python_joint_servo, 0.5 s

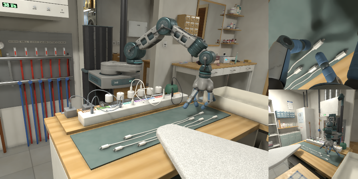R joints -47 27 48 81 0 52 19, 609 279 835, -1 0 -100, 100 1 -1, 20, tips 0 -19 157, 124 0 138, 0 20 157, -124 0 138. Torso joints 587. Base. Camera 1179 -541 1180, -80 53 -28, 54 84 4
arm.servo_j([-0.824, 0.478, 0.836, 1.408, 0.002, 0.904, 0.337])
arm.gripper.move(0.020)
arm.move_thumb(0.000, -0.019, 0.157)
arm.move_index(0.124, 0.000, 0.138)
arm.move_middle(0.000, 0.020, 0.157)
arm.move_ring(-0.124, 0.000, 0.138)
torso.move(0.587)
base.move(0.000, 0.000, 0.000)

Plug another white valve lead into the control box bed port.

arm.servo_j([-0.824, 0.475, 0.855, 1.411, 0.007, 0.875, 0.329])
arm.move_thumb(0.000, -0.020, 0.157)
arm.move_middle(0.000, 0.020, 0.158)
arm.move_ring(-0.123, 0.000, 0.138)
